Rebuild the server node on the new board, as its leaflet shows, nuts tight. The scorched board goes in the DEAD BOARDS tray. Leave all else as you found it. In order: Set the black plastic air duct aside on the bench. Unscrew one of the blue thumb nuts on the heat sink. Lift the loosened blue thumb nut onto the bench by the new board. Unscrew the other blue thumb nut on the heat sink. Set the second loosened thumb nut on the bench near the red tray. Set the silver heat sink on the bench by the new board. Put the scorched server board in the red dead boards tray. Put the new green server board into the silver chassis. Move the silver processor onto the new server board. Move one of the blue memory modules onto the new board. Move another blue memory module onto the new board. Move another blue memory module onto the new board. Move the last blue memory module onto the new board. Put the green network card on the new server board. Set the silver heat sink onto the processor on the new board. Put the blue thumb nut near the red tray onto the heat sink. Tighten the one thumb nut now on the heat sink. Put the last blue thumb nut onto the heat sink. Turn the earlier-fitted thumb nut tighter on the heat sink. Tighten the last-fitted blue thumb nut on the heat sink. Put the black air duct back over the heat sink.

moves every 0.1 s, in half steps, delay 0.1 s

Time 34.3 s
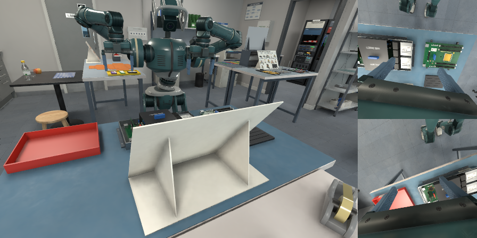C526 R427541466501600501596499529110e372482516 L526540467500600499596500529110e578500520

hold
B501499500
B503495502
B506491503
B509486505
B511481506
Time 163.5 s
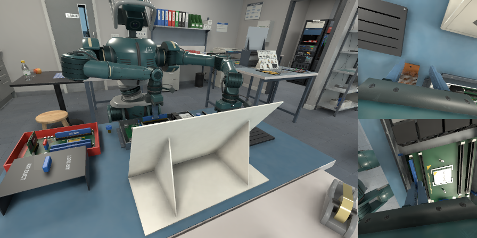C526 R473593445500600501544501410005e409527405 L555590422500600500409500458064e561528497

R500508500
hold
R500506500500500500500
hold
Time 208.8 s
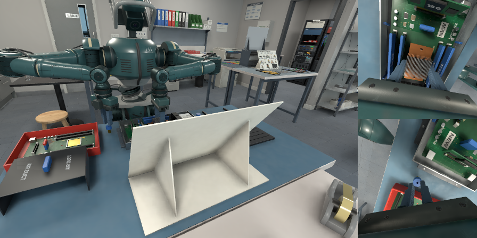C526 R424591420500600500591500458017e349528411 L480590427500600499458501591056e542529470

L500508500
L499508502
L499508502
L500506500
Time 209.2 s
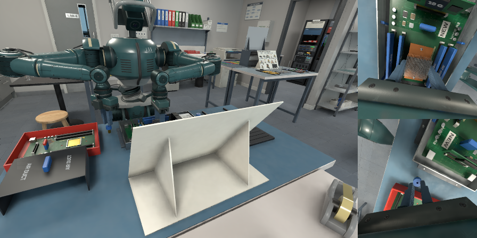C526 R424591420500600500591500458017e349528411 L480592427500600499458501591056e542530470

L500506500
hold
hold
R500500500500500500516
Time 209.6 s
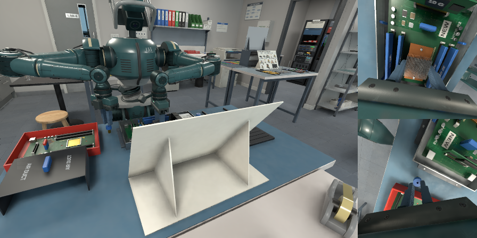C526 R424591420500600500591500458017e349528411 L480593427501600499458501591056e541530470

hold
hold
hold
R500502500
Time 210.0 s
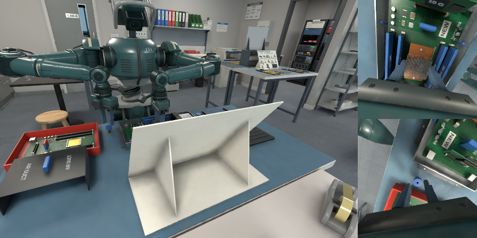C526 R424591420500600500591500458033e349528411 L480593427501600499458501591056e541530470

R500506500
R502512501
R502518501
R500520500
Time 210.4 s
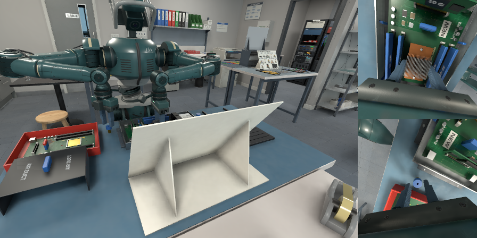C526 R424593420500600500591500458033e349528411 L480593427501600499458501591056e541530470

R500518500
R501512498
hold
hold
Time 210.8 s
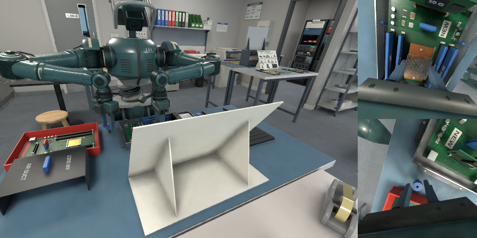C526 R424596420500600500591500458033e350530410 L480593427501600499458501591056e541530470

R500500500 L500498500500500500500
hold
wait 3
R500500500500500500485 L500500500500500500510
L500500500500500500507
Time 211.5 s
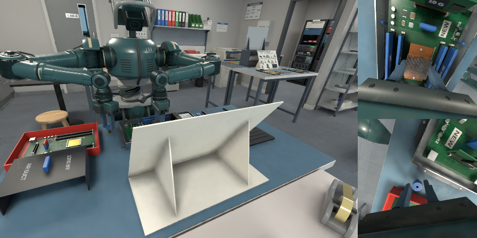C526 R424596420500600500591500458033e350530410 L480593427501600499458501591056e541530470

hold
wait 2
R500500500500500500493
R500492500500500500504 L500494500
R500480500 L500484500499500502500
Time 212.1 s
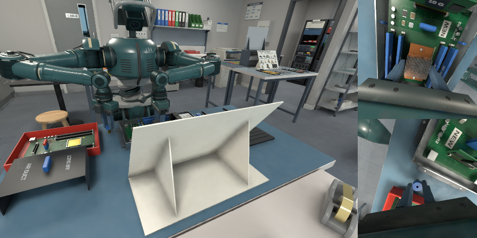C526 R424596420500600500591500458024e350530410 L480593427501600499457501591063e541530470

R502460501500498500500 L502470501
R504442502500492500500 L504456502500498500500
R511438501500482500500 L510456507500492500500
R521448503500472500500 L520466514500484500500
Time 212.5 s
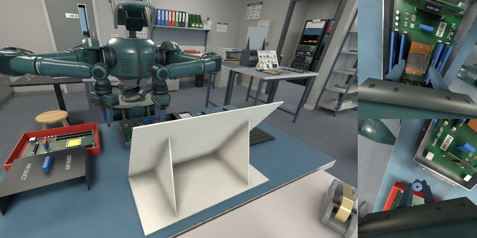C526 R425586420500600500592500462024e349527411 L480586427500600499456501590063e542528471

R530460503500464500500 L529478518502474501500
R534468503500460500500 L532486522502468501500
R538476503502460501500 L532492522500464500500
R542480505500462500500 L532494522500462500500
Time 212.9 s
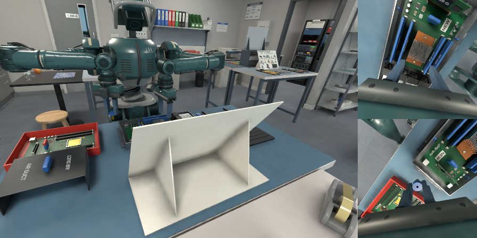C526 R431578420500600500599500488024e355523408 L486581432500600499439501579063e547525476

R544484506500462500500e549482486 L533496523500462500500
R545488504500460500500e546486487 L532498525501462498500
R545490504500460500500 L532500525501462498500
R544492506500462500500 L533502523502462501500
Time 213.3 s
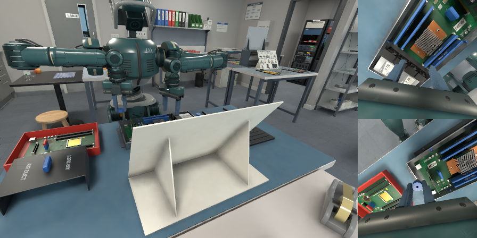C526 R440575421500600500598500518024e366520405 L494580437500600499419501559063e552524483

R547494505501462498500 L535502524502462501500
R547494505501462498500 L532502525500462500500
R545494504500460500500 L532502525501462498500
R546494507498460499500 L532500525501462498500
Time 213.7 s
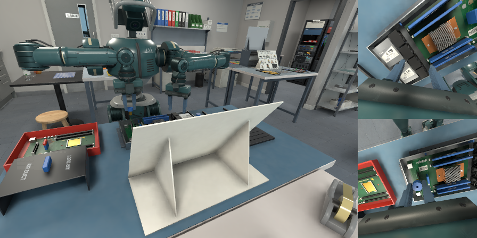C526 R450573422500600501589500545024e376520403 L501581442500600499406500533063e557525490

R547496505498462499500 L533500523500462500500
R545498504500462500500 L533502523500462500500
R545502504500460500500 L533502523502462501500
R544506506501460498500 L532502525502462501500e514496540
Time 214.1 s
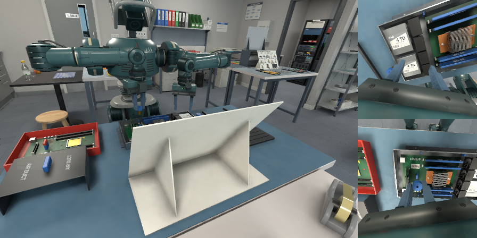C526 R460572423500600500572500569024e386520402 L508581447500600499400500505063e561525499

R544514506501462498500 L532502525500462500500
R538522503500466500500 L532502525501464498500
R530536503500472500500 L532502525503464499500
R519550502498482499500 L533502523500462500500
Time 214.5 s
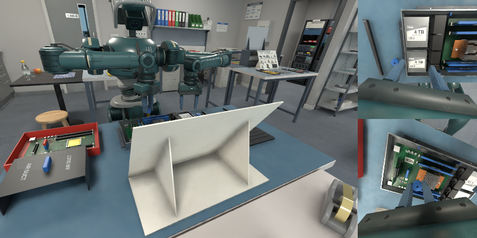C526 R469576424500600501550500586024e396522402 L516582452500600500403500477063e565525508

R509552500498490499500 L533504523500462500500
R503542499 L532506522500462500500
R500526500 L532506522502462501500
R500512500 L531508524502464501500
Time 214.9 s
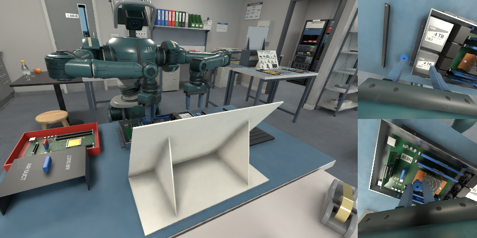C526 R471586424500600500544500590024e398527402 L523583457500600499413500450063e566526517

L531514524501466498500
L530524521501472498500
L523528516500480500500
L514528509500490500500
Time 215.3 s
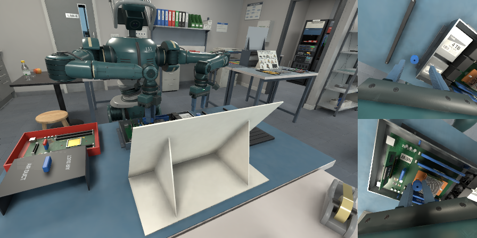C526 R471587424500600500545500589024e398528402 L529586461500600500428500431063e567527526

L505522504
hold
hold
hold
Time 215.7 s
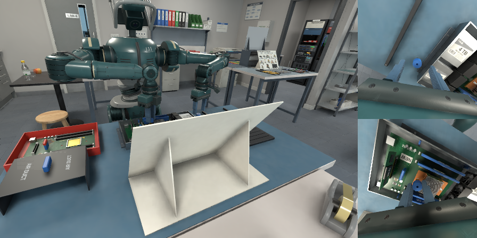C526 R471587424500600500545500589024e398528402 L531590462500600500429500429063e567529528

R499500502
R499502502500502500500
R500506500
R500508500500502500500
R500510500
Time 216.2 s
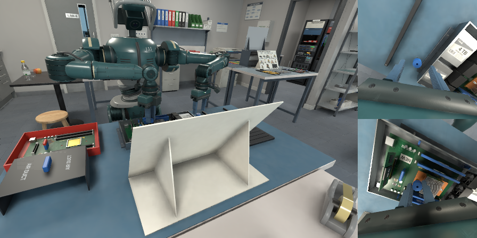C526 R471588425500600500546500589024e398528402 L531590462500600500429500429063e567529528

R500512500
R500510500
hold
hold
R500504500500544500500 L500502500500500500470
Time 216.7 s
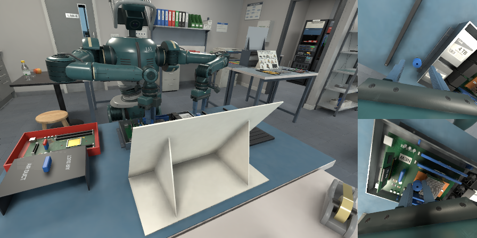C526 R471589425500600500546500589024e398529402 L530590462500600500429500429063e567529528

R500504500500588500500
R500504500500604500500e501496498 L500500500
R500504500500606500500 Le502496501
R500504500500606500500
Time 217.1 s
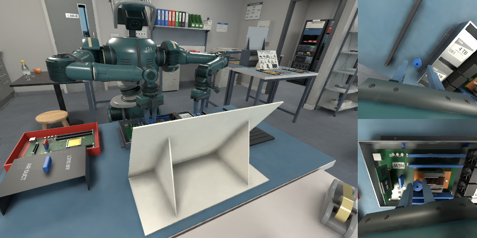C526 R471589425500600500583500556024e399529402 L530590462500600500429500429043e567529528

R500504500500606500500
R500504500500606500500
R500504500500606500500
R500504500500606500500
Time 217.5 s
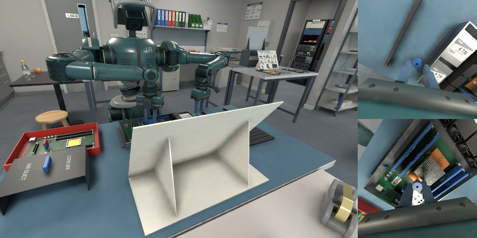C526 R471589425500600500598500480024e399529402 L530590462500600500429500429033e567528528

R499504502500608500500
R499504502500608500500
R499504502500606500500
R499504502500606500500e498498499
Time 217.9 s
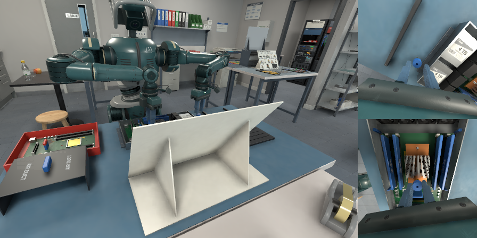C526 R471589425500600500555500417024e399530402 L530590462500600500429500429033e567528528

R499504502500606500500
R499504502500606500500
R499504502500606500500
R499504502500608500500
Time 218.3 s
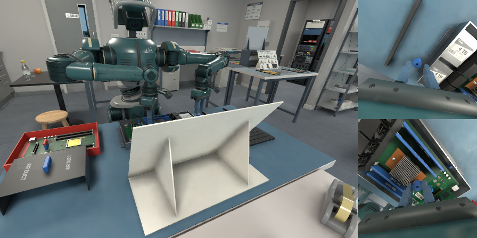C526 R471589425500600500481500402024e399530402 L530590462500600500429500429033e567529528

R499504502500606500500
R499504502500608500500
R499504502500608500500
R499504502500606500500e498496499
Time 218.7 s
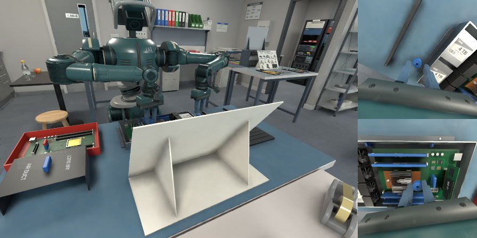C526 R471589425500600500417500445024e398530402 L530590462500600500429500429033e567529528

R499504502500606500500
R499504502500606500500
R499504502500608500500
R499504502500606500500
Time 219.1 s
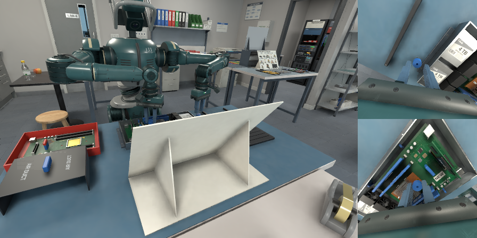C526 R471589425500600500402500520024e398530402 L530590462500600500429500429033e567529528

R499504502500600500500
R499504502500562500500
R499504502500524500500
hold
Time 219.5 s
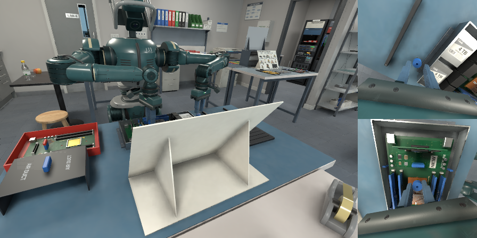C526 R471589425500600500434500575024e398531402 L530590462500600500429500429033e567529528

hold
R500500500
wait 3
R500500500500500500510
R500500500500500500509
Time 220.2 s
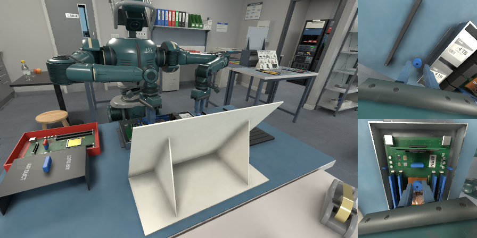C526 R471589425500600500436500577025e398531402 L530590462500600500429500429033e567529528

hold
hold
R500500500500496500500
R500502500500462500500
R499504502500418500500
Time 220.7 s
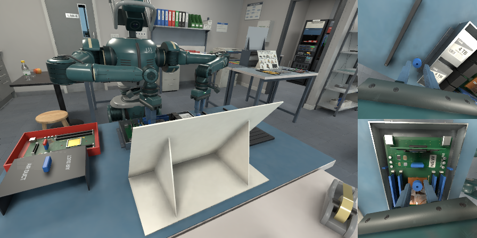C526 R471589425500600500435500576033e398531402 L530590462500600500429500429033e567529528

R499502502500394500500
R500500500500390500500
R500500500500388500500
R500500500500388500500
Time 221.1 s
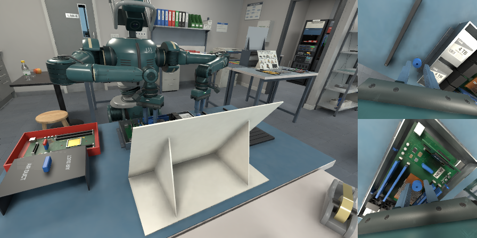C526 R471590425500600500401500516033e398531402 L530590462500600500429500429033e567529528

R500500500500388500500
R500500500500388500500
R500500500500386500500
R500500500500388500500
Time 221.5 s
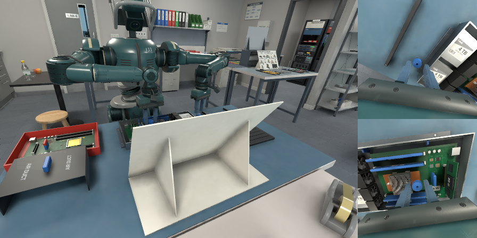C526 R471590425500600500416500446033e398531402 L530590462500600500429500429033e567529528

R500500500500388500500
R500500500500388500500
R500500500500388500500
R500500500500388500500
